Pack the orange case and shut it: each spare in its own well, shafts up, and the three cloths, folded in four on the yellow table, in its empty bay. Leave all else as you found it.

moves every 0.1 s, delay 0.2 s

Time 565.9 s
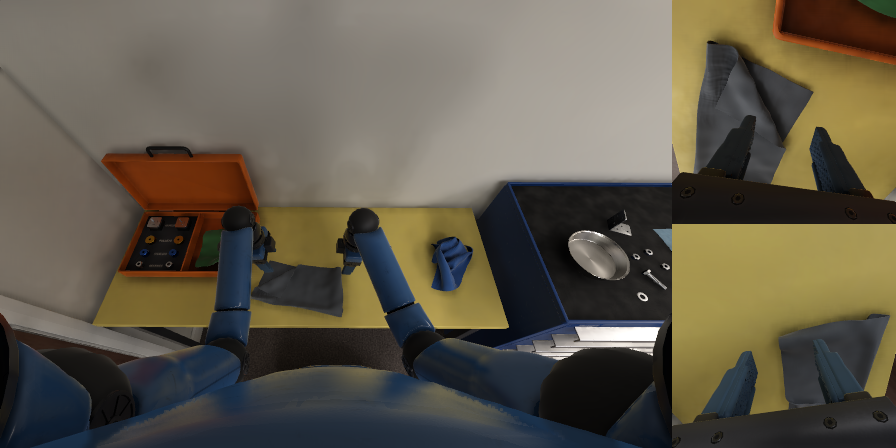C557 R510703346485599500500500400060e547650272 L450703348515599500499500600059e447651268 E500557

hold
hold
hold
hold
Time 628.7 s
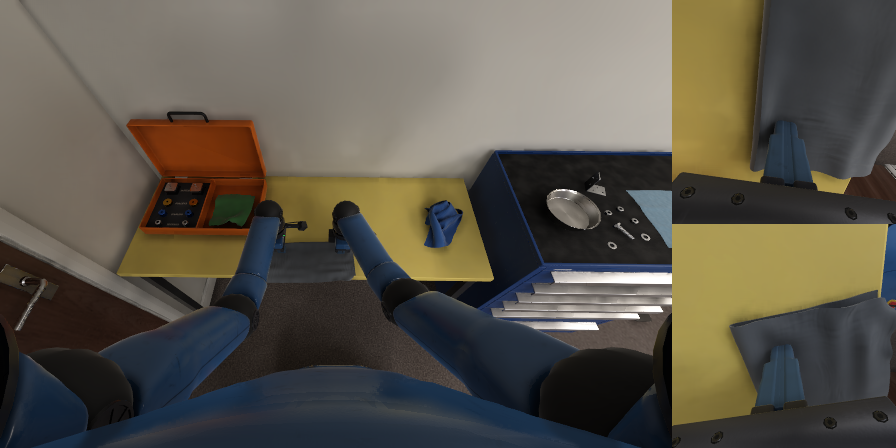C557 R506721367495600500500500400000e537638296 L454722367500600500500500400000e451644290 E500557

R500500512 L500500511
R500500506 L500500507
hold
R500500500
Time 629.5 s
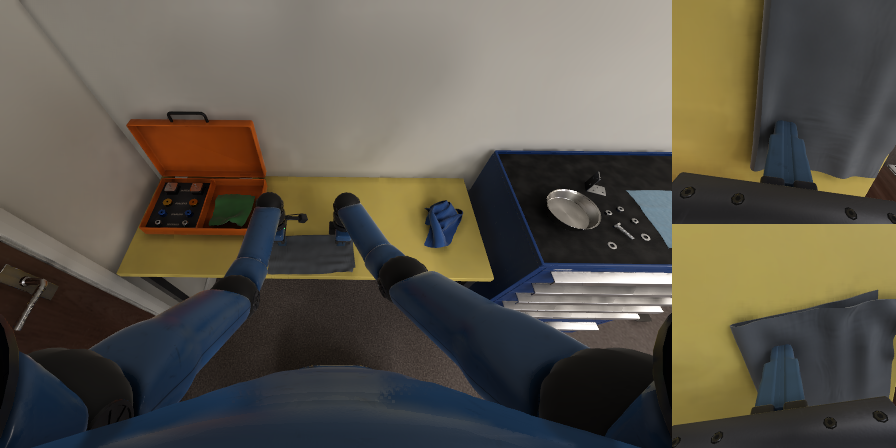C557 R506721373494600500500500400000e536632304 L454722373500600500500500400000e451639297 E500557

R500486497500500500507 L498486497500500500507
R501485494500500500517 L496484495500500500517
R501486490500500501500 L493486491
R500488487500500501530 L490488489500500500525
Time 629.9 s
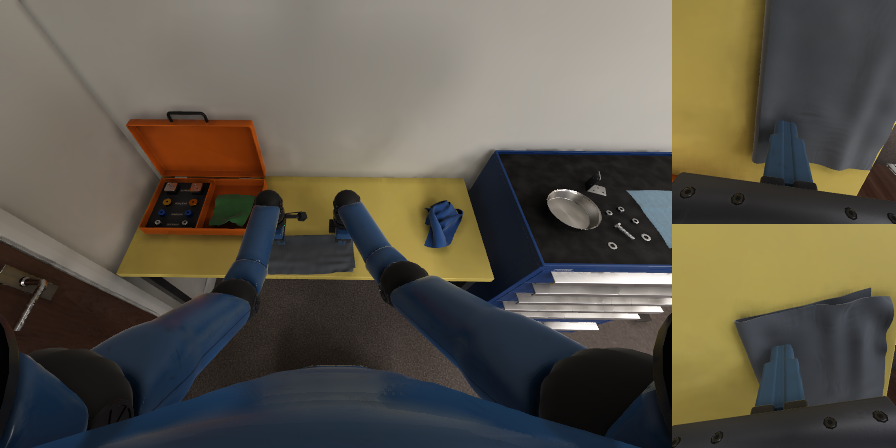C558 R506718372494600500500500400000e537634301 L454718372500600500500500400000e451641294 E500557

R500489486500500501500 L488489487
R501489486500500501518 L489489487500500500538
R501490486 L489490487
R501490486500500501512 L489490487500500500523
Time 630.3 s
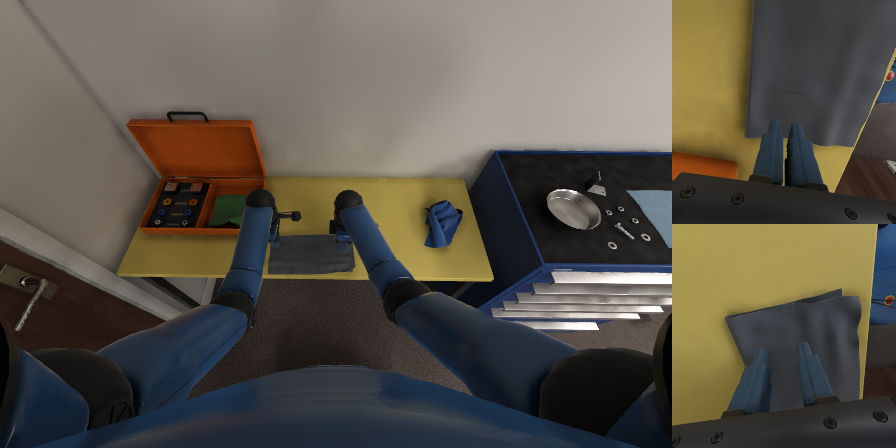C557 R507712368493600500500500400030e539640294 L450712368500600500500500400017e449644288 E500557

R501489486 L489489488
R501490487499500501506 L489490489499500500506
R500492490499500501500 L491492490
R500494493 L494494493
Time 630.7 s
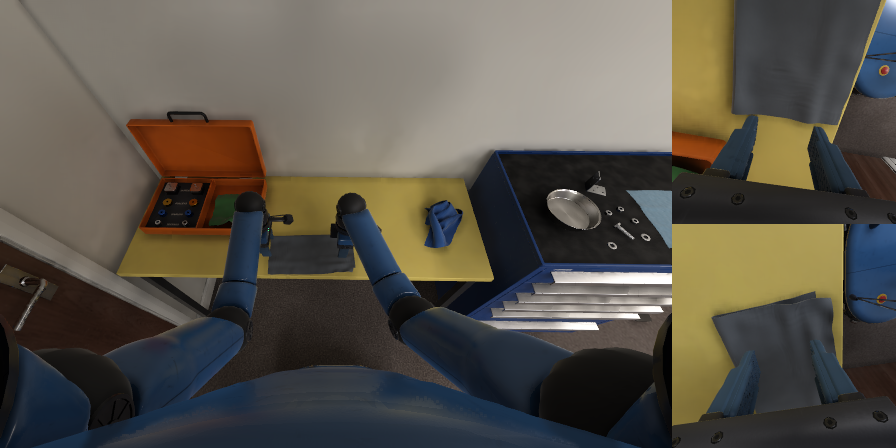C557 R507707361491600501500501400054e541644287 L445707362500600501500501400054e447647282 E500557

R500498495 L497497497
hold
hold
R500499501
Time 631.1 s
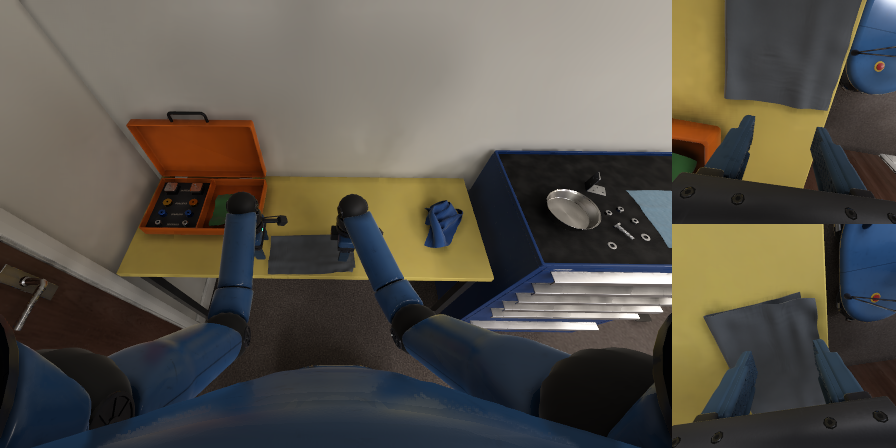C557 R507705358490600500500500400060e543645284 L442704359500600500500500400060e447648280 E500557

hold
hold
R505500500500500504503 L504500500501505500500
R511500501500500508507 L508500501501511500497
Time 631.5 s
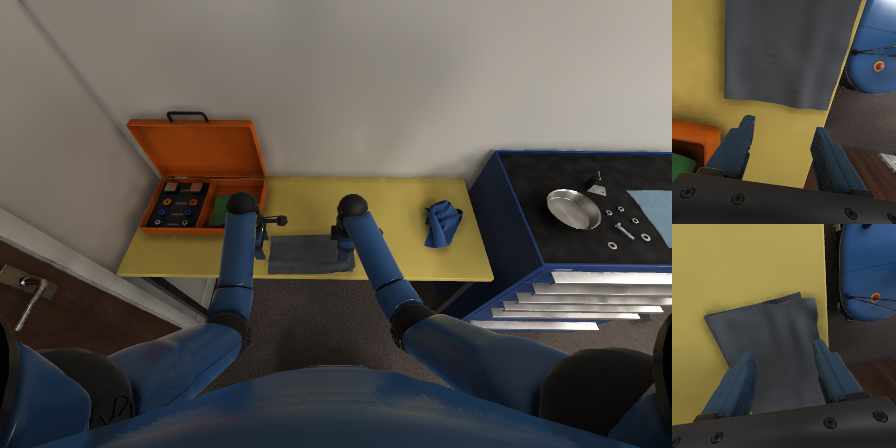C557 R507704358490600500500500400060e542645284 L442705359500600500500500400060e447648280 E500557

R516500502501501511500 L511500501500515500500
R519500502501501513508 L514500502500517500500
R520500503500500514500 L515501502500518500500
R520500503500500514504 L514501502500518500500
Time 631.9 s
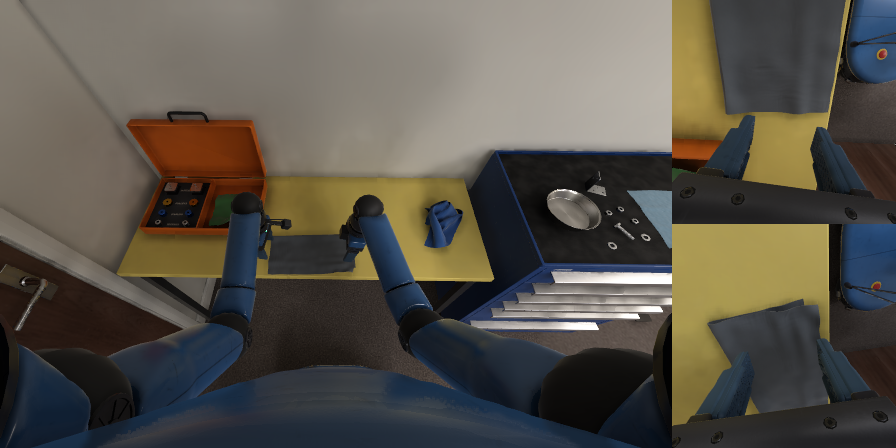C557 R512704359477597501499501400071e546647282 L446705360500600500482500402060e448648280 E500557

R520499503500501514500 L513500503500518500500
R520499502500501514504 L513500503500518500496
R519499502500500513500 L514500502500517500500
R520499502500500513504 L514500502500517500500
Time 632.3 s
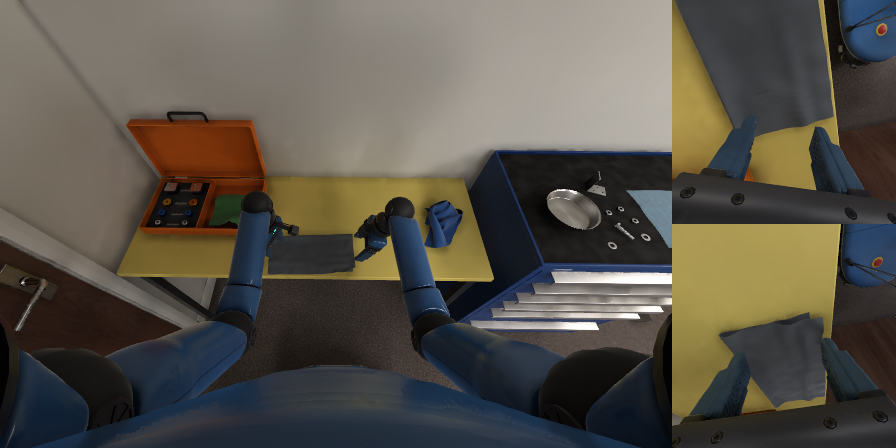C557 R521704360457590501499500400079e553648280 L452705361500600500456500410053e449648281 E500557

R520499503500501514500 L514501503500518500500
R519499503501501513500 L514501502500518500497
R515499502501500510500 L514501502500518500500
R511499501500500507500 L514501502500518500500
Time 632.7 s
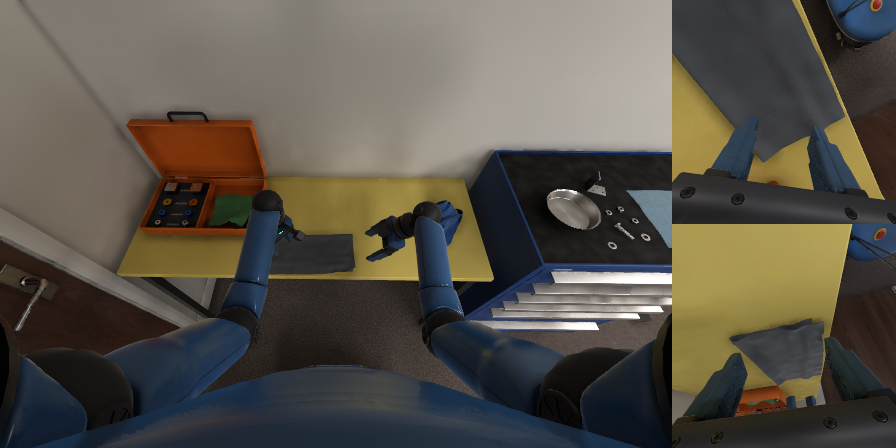C557 R530704361439579501498500400083e559647281 L458706362500600500433500426050e451647282 E500557

R506499501500500504500 L514502502500518500500
R502499500500500501503 L516503502500518499500
L517504502500518499500
L518505502500518500497
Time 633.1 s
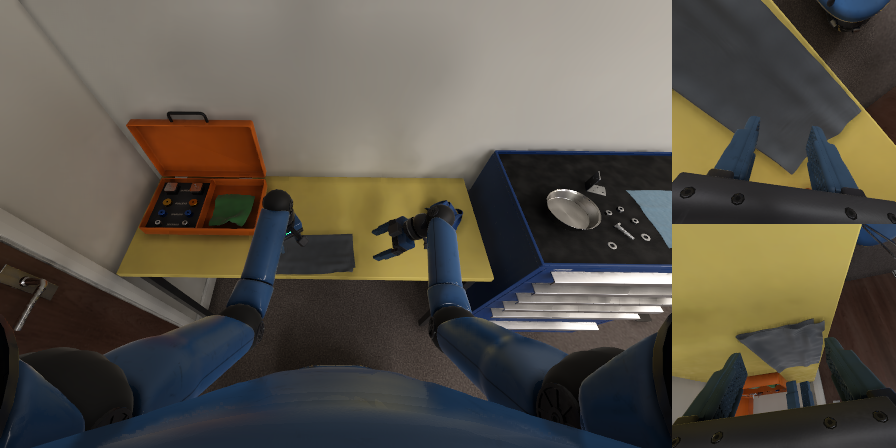C557 R534704362432573502498501400083e562647283 L464706363500600500417500444050e453646284 E500557

L518506501500517500500
L518505502500517500500
L518505502500518500496
L518506501500518500500
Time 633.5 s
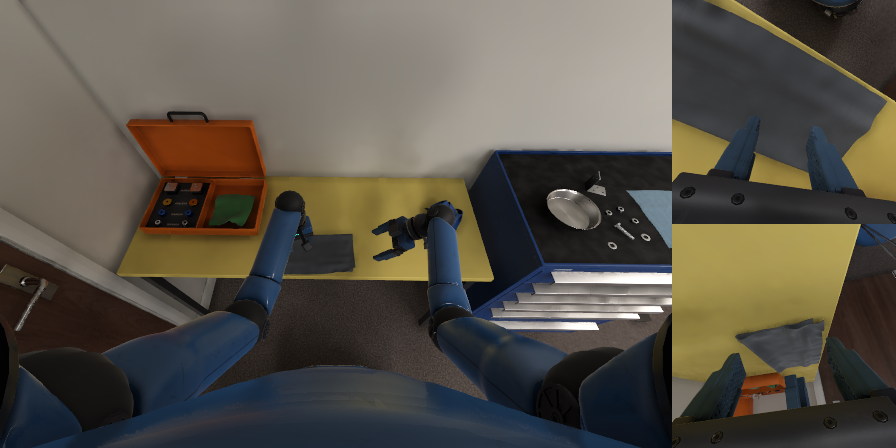C557 R534704362432573502498500400086e562647283 L473709364500600500404500472050e456645286 E500557

L514508501501514500500
L510509501501511499500
L505511501500506499500
L502512500
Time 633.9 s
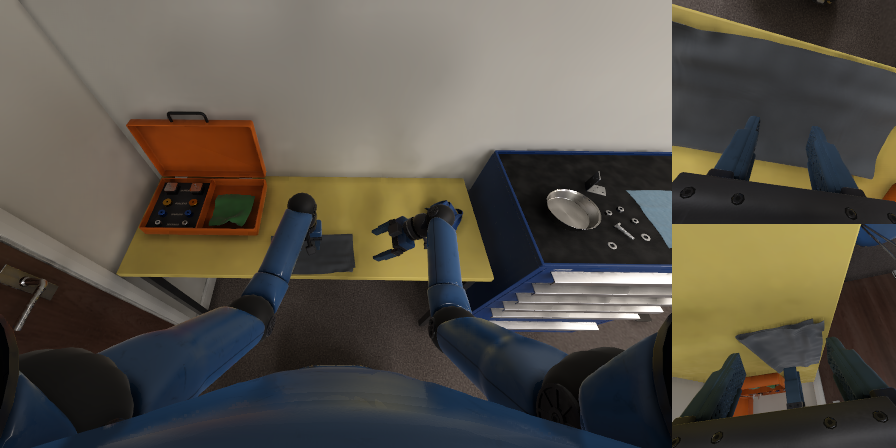C557 R534704362432573502498500400086e562647283 L479712365500600500400500495050e459644288 E500557

L501513500
L501512500
L500507499
hold
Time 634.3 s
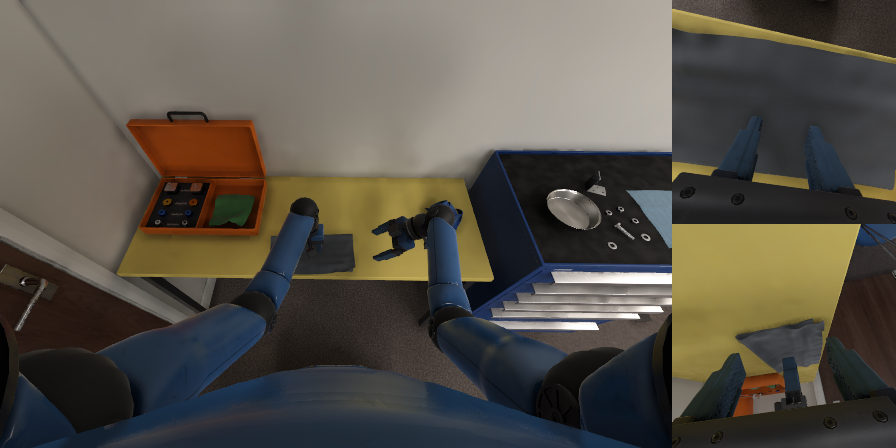C557 R534704362432573502498500400086e562647283 L481718365500600500400500500046e460643289 E500557

hold
hold
L500503500
L500506500
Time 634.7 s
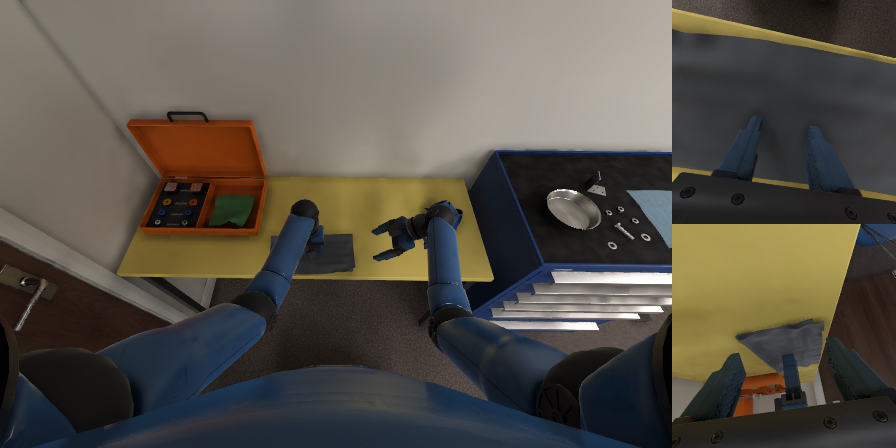C557 R534704362432573502498500400086e562647283 L481719365500600500400500500046e460643289 E500557

L500507501
L500506501
L500503500
hold
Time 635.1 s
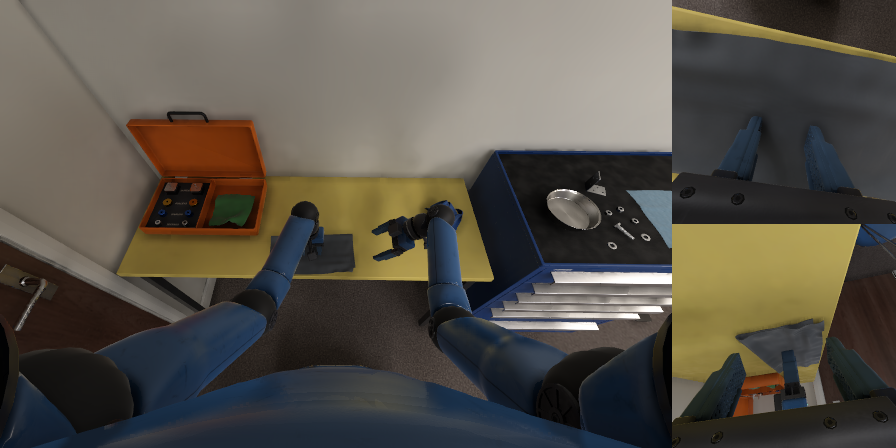C557 R534704362432573502498500400086e562647283 L481722365500600500400500500046e460642290 E500557

hold
hold
L500502499500500500492
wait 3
L500502499500500500504
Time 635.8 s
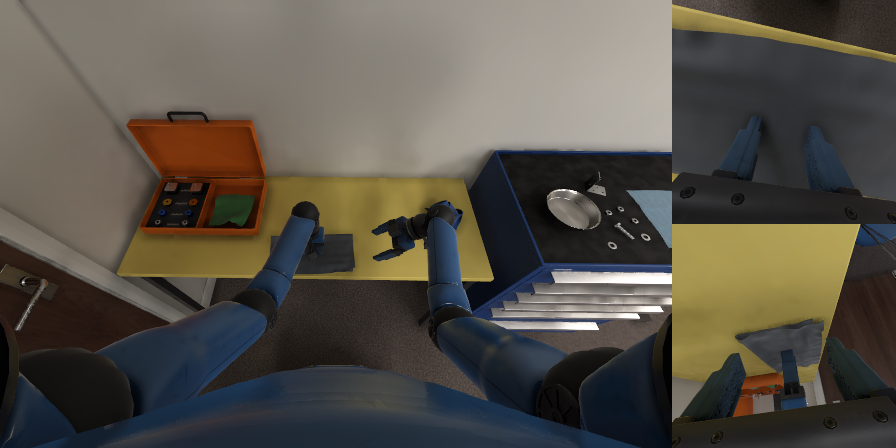C557 R534704362432573502498500400086e562647283 L481722365500600500400500500046e460642291 E500557

hold
L500502499500500500494
hold
hold
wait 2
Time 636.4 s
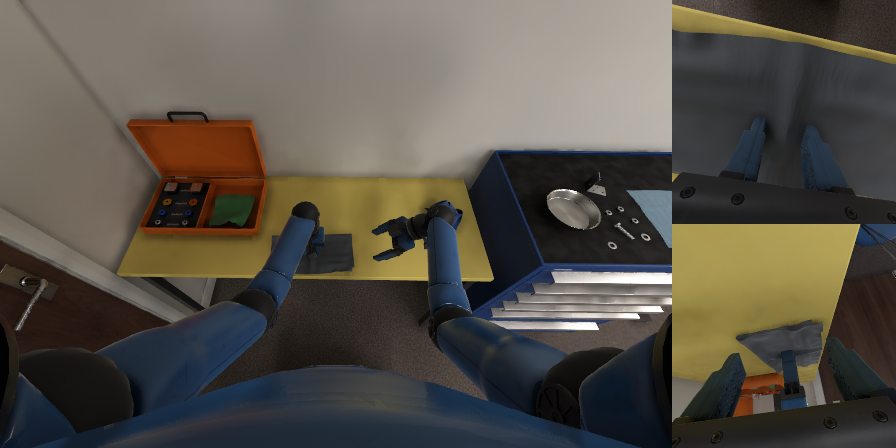C557 R534704362432573502498500400086e562647283 L481722365500600501400500500039e460642290 E500557

hold
L500502499499500500494
hold
hold
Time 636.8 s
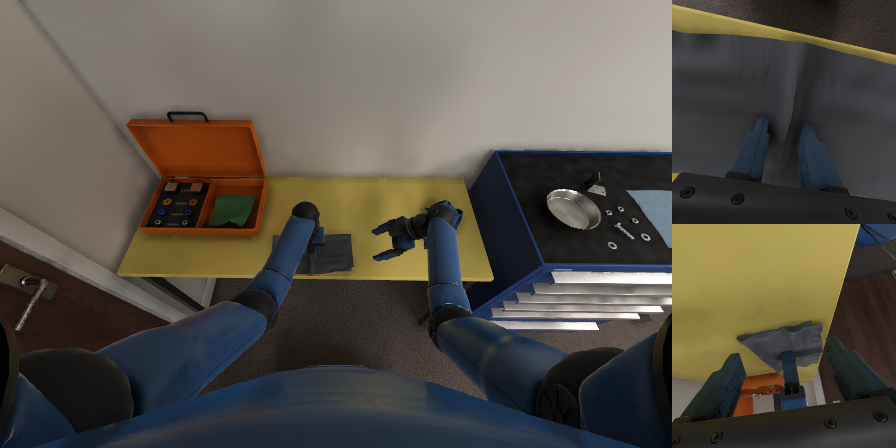C557 R534704362432573502498500400086e562647283 L481722365500600501400500500033e460642290 E500557

hold
L499502499500500500494
hold
hold
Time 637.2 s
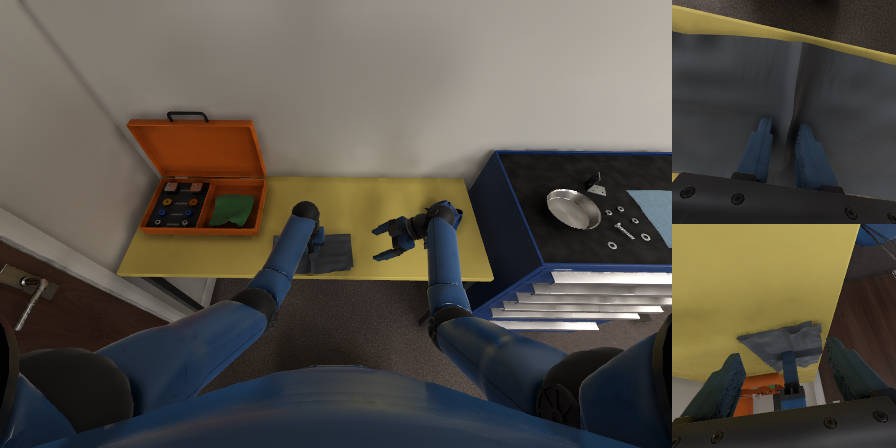C557 R534704362432573502498500400086e562647283 L481722365500600500400500500022e460642291 E500557

hold
L500502499500500500493
hold
hold
hold
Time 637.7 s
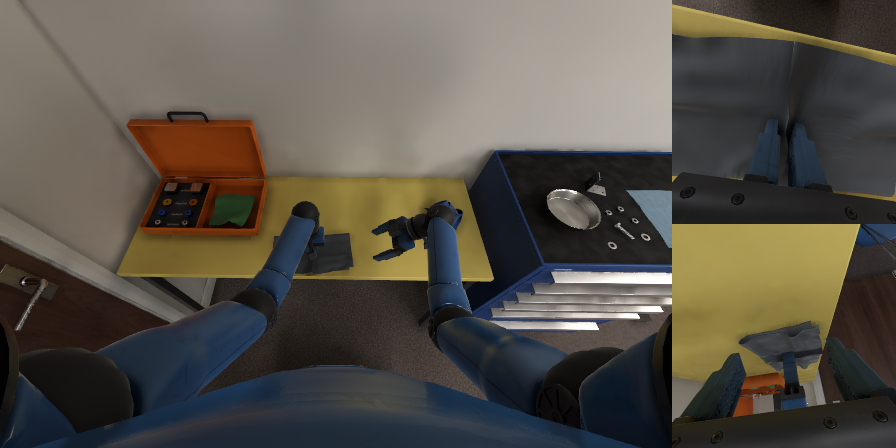C557 R534704362432573502498500400086e562647283 L481722365500600500400500500015e460642291 E500557

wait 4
L500497499
L500492498500500500540
L500493499500500500540
L500497500500500500540
L500499500500500500540
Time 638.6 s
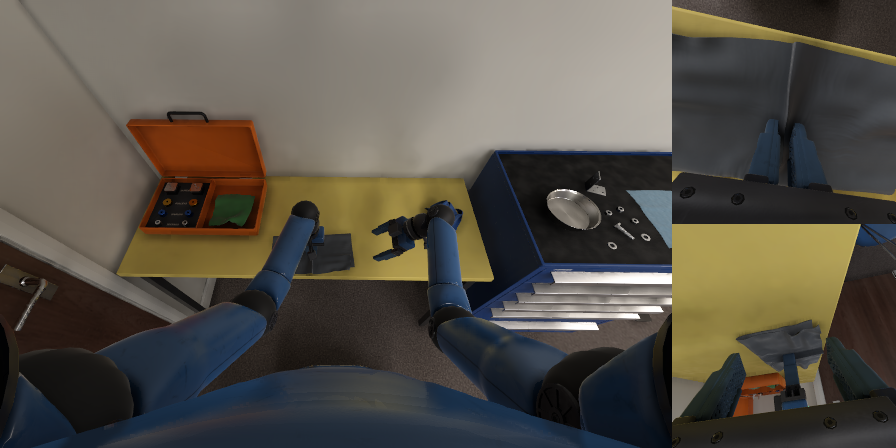C557 R534704362432573502498500400086e562647283 L481720365500600500400500500014e460643289 E500557

L500500500500500500534
hold
hold
hold
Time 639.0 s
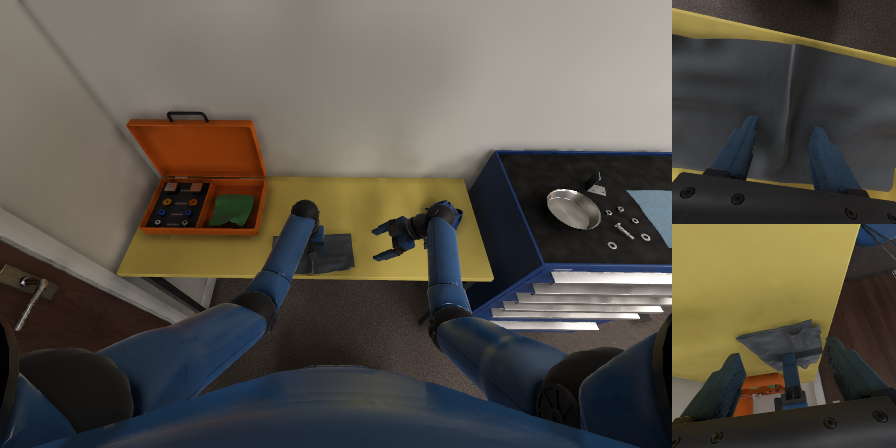C557 R534704362432573502498500400086e562647283 L481719365500600500400500500054e460643290 E500557

hold
hold
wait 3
L500503500
L500506500
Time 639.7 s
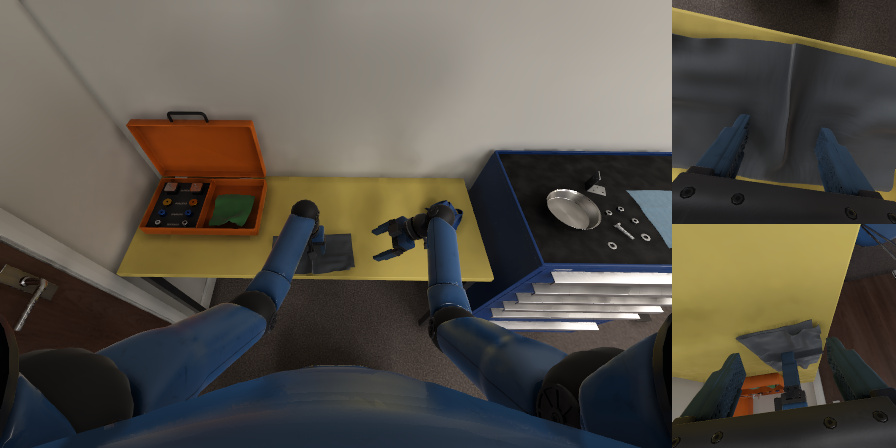C557 R534704362432573502498500400086e562647283 L481719365500600500400500500070e460643290 E500557

L500506500
L500505500
hold
hold
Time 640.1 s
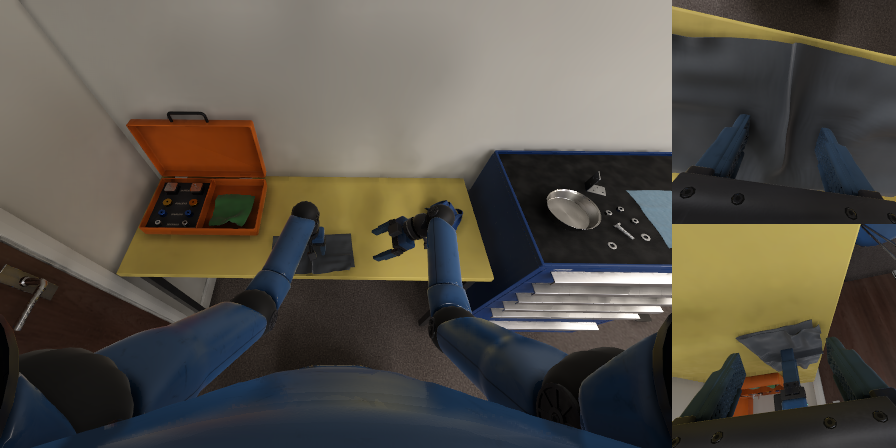C557 R534704362432573502498500400086e562647283 L481722365500600500400500500070e460642290 E500557

hold
L499503499500500500493
hold
hold
hold
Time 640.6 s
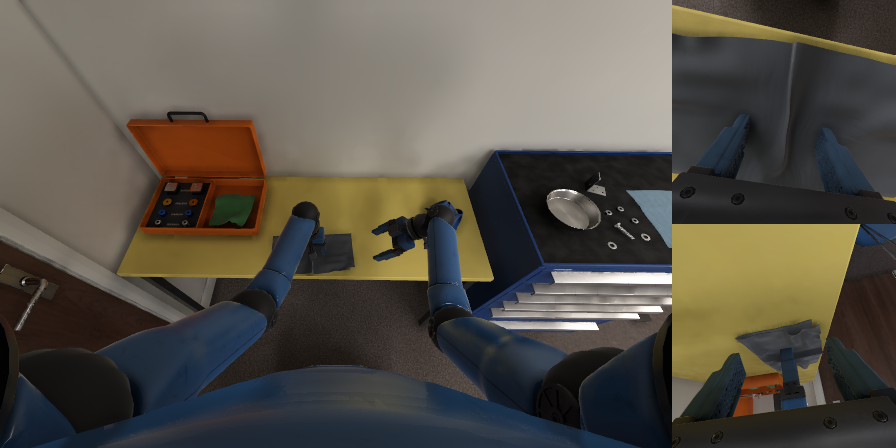C557 R534704362432573502498500400086e562647283 L481722365500600501400500500070e460642291 E500557

L500503499499500500494
hold
hold
L500503499500500500494
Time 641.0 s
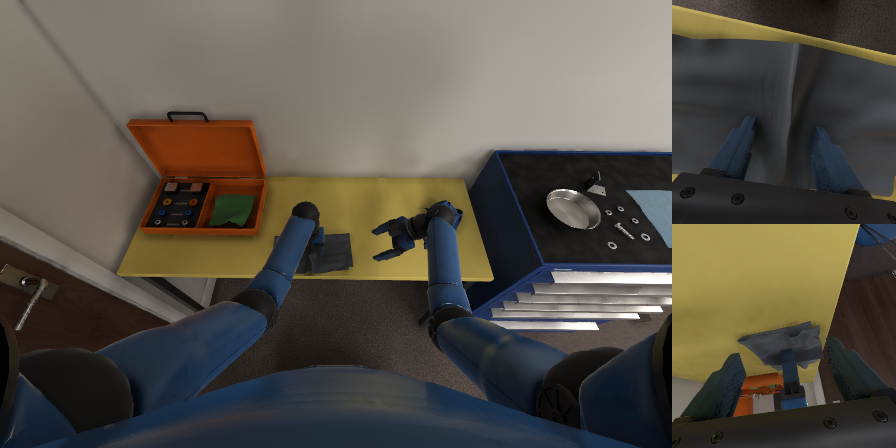C557 R534704362432573502498500400086e562647283 L481722365500600500400500500057e460642291 E500557

hold
L499503499500500500494
hold
L499503499500500500494
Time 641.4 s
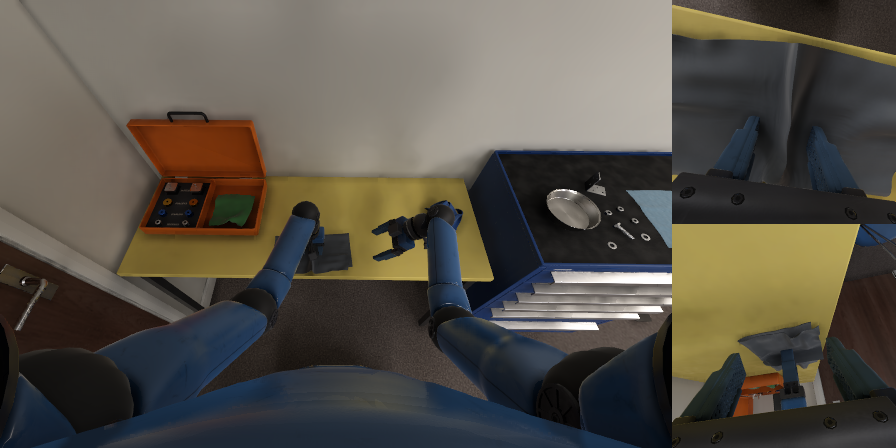C557 R534704362432573502498500400086e562647283 L481722365500600500400500500051e460642291 E500557

hold
L500503499500500500493
hold
hold
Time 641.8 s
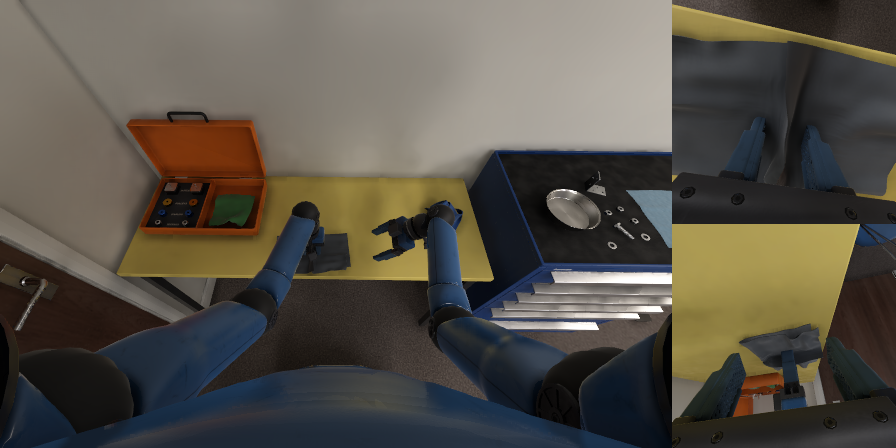C557 R534704362432573502498500400086e562647283 L481722365500600501400500500040e460642291 E500557

hold
L500503499499500500494
hold
hold
L499503498500500500494
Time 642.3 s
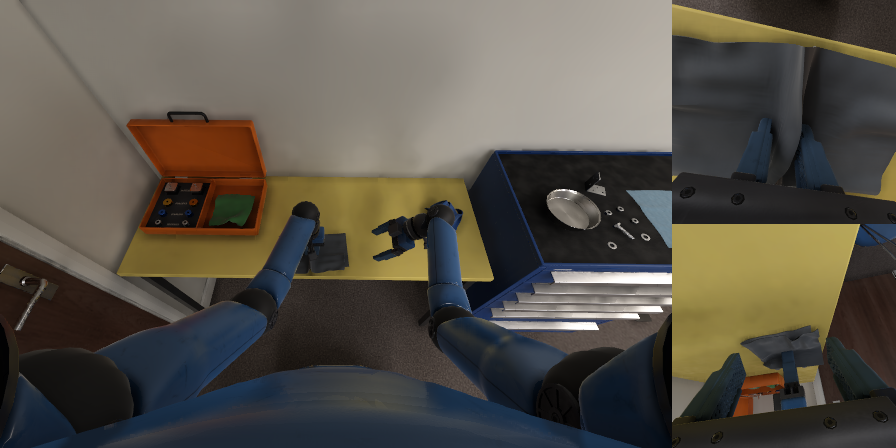C557 R534703362432573502498500400086e562647283 L481722366500600500400500500027e460642291 E500557

hold
hold
L500503499500500500494
hold
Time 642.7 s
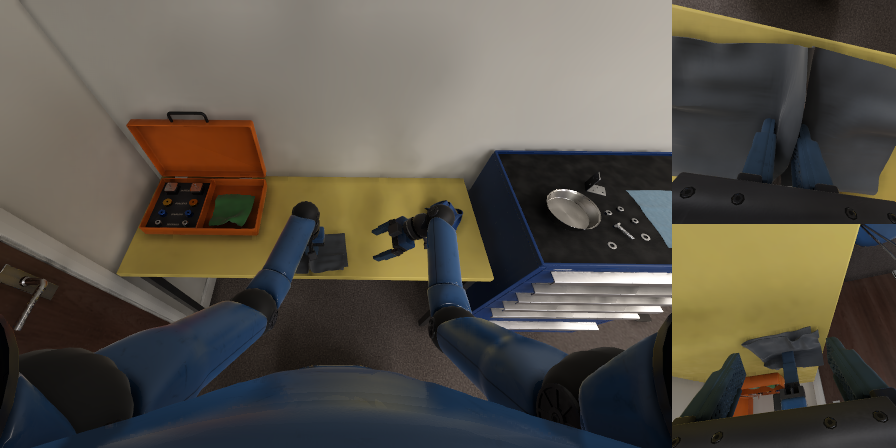C557 R534704362432573502498500400086e562647283 L481722365500600501400500500021e460642291 E500557

hold
L499503498499500500492
L499503498499500500492
L500503499
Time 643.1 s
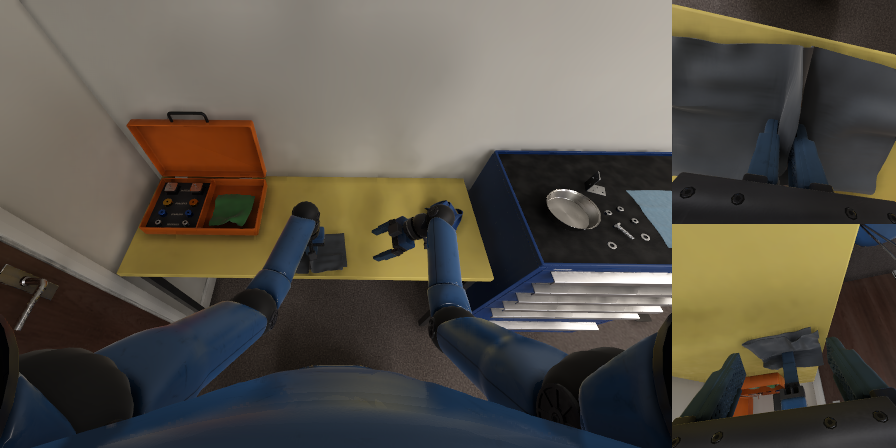C557 R534703362432573502498500400086e562647283 L481722366500600501400500500015e460642291 E500557

hold
hold
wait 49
L500496499
L500489499
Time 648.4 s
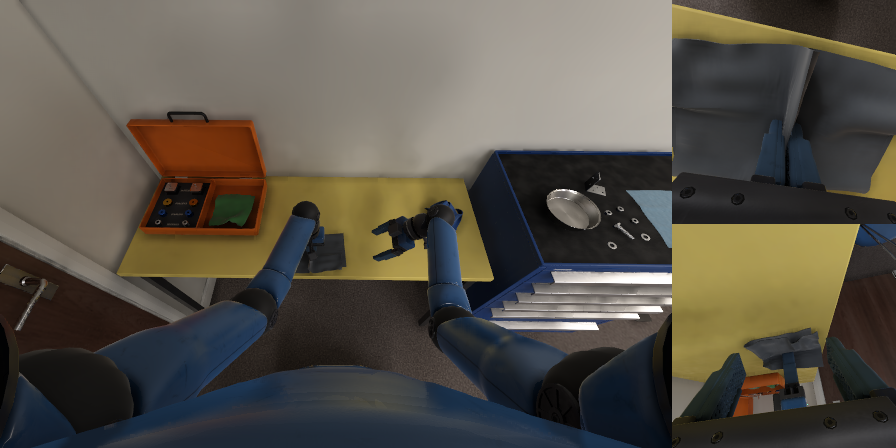C557 R534703362432573502498500400086e562647283 L481722366500600500400500500007e460642291 E500557

L500484500
L501481500
L501481500
L501481501
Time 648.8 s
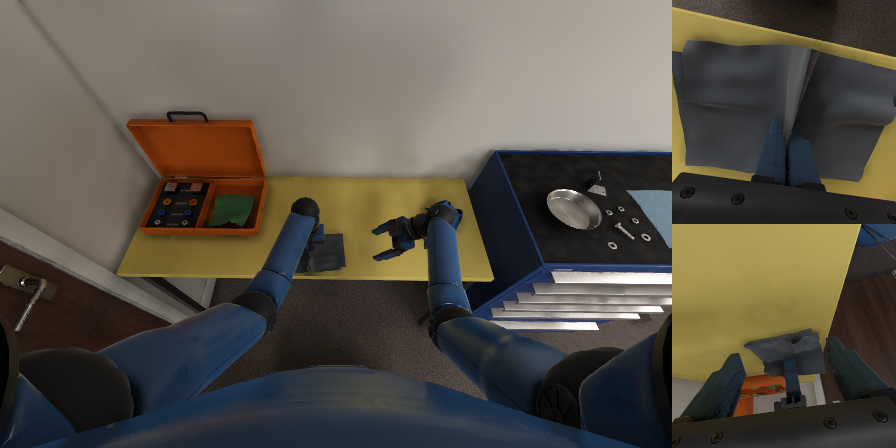C557 R534704362432573502498500400086e562647283 L481716365500600500400500500007e460643289 E500557

L501481501
L501482501
L501482501
L502481501
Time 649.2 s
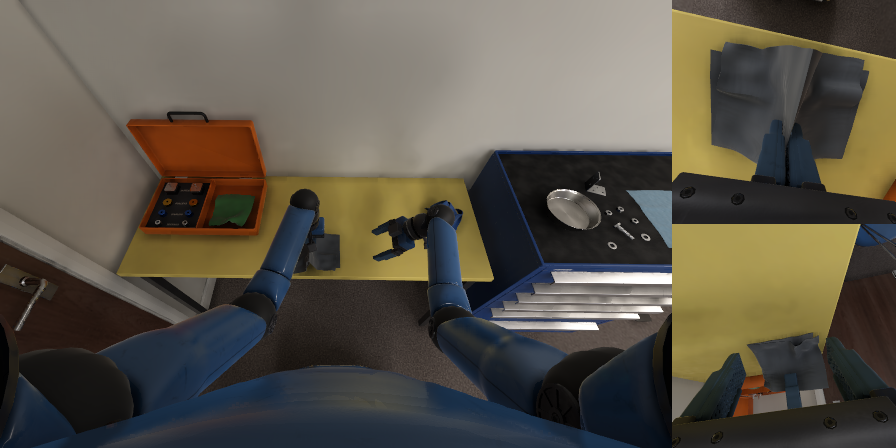C557 R534704362432573502498500400086e562647283 L481708366500600500400500500007e460643289 E500557

L502481501
L502481501
L502481501
L502482501
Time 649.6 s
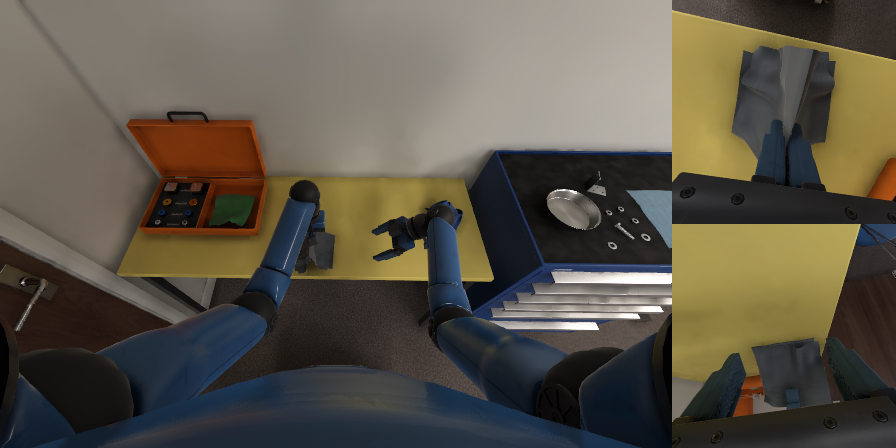C557 R534704362432573502498500400086e562647283 L482700366500600500400500500007e460643289 E500557

L502484501
L502486501
L501492501
hold
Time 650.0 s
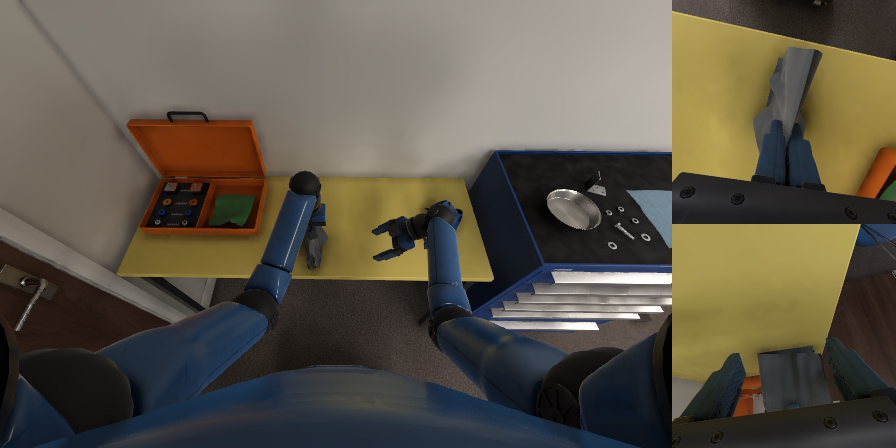C557 R534704362432573502498500400086e562647283 L483692367500600500400500500007e461642290 E500557

hold
hold
hold
hold
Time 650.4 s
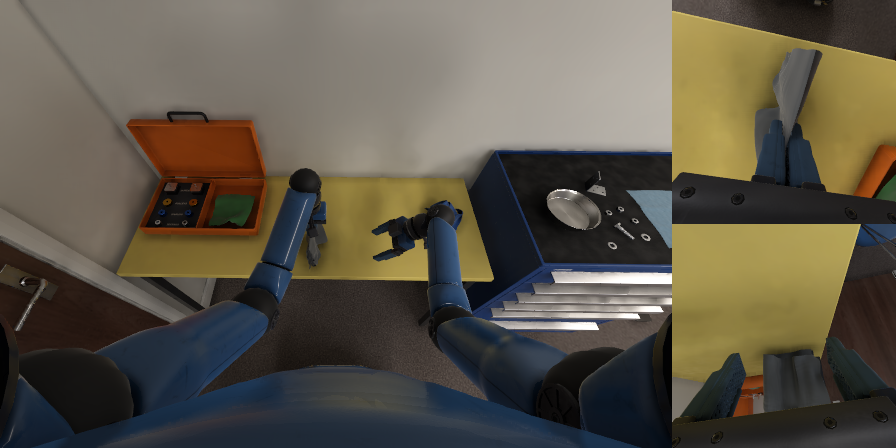C557 R534704362432573502498500400086e562647283 L483691367500600500400500500007e461642291 E500557

hold
hold
hold
hold
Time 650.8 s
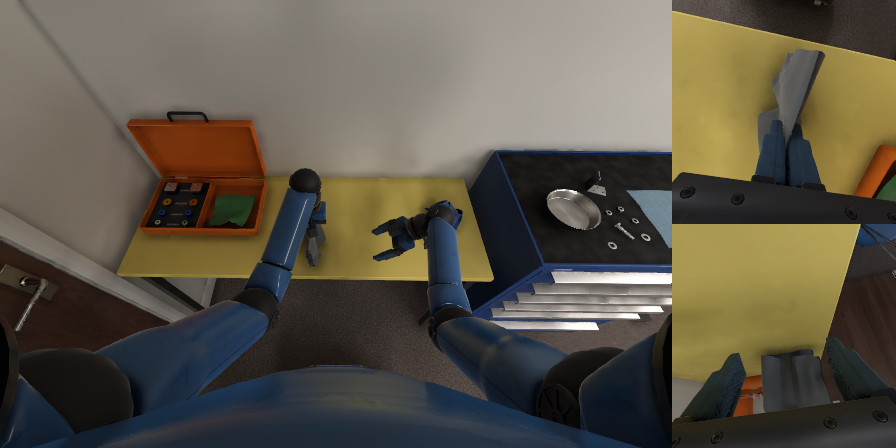C557 R534704362432573502498500400086e562647283 L483691367500600500400500500007e461642291 E500557

hold
hold
hold
hold
